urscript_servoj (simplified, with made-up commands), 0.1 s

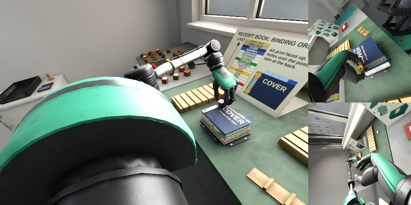R joints 114 86 -97 122 -14 45 -124, 424 -122 1137, -28 93 25, 70 38 -60, 19, tips 15 30 124, 24 64 125, 6 64 125, -10 40 66, -22 39 59. L joints 53 71 -36 66 111 -94 -95, 467 485 839, 0 0 -100, -10 99 0, 27, tips 14 -27 124, 24 -70 127, 6 -66 126, -10 -41 63, -21 -39 58. Torso joints 191. Base. Head 73 34. Camera 111 85 1250, 13 79 -60, 94 -30 -18
right: servoj([1.9907, 1.5012, -1.6904, 2.1292, -0.2527, 0.7776, -2.1566])
right: rq_move(204)
right: set_thumb([0.015, 0.030, 0.124])
right: set_index([0.024, 0.064, 0.125])
right: set_middle([0.006, 0.064, 0.125])
right: set_ring([-0.010, 0.040, 0.066])
right: set_little([-0.022, 0.039, 0.059])
left: servoj([0.9284, 1.2447, -0.6362, 1.1502, 1.9401, -1.6492, -1.6536])
left: rq_move(184)
left: set_thumb([0.014, -0.027, 0.124])
left: set_index([0.024, -0.070, 0.127])
left: set_middle([0.006, -0.066, 0.126])
left: set_ring([-0.010, -0.041, 0.063])
left: set_little([-0.021, -0.039, 0.058])
set_torso([0.191])
set_base([0.000, 0.000, 0.0000])
set_head([1.2687, 0.5939])

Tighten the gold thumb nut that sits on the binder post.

right: rq_move(205)
right: set_little([-0.021, 0.039, 0.059])
left: servoj([0.9296, 1.2440, -0.6371, 1.1499, 1.9392, -1.6496, -1.6545])
left: rq_move(169)
left: set_thumb([0.015, -0.025, 0.124])
left: set_index([0.024, -0.072, 0.126])
left: set_middle([0.006, -0.071, 0.125])
left: set_ring([-0.010, -0.041, 0.065])
left: set_little([-0.021, -0.039, 0.059])
set_head([1.2659, 0.5946])
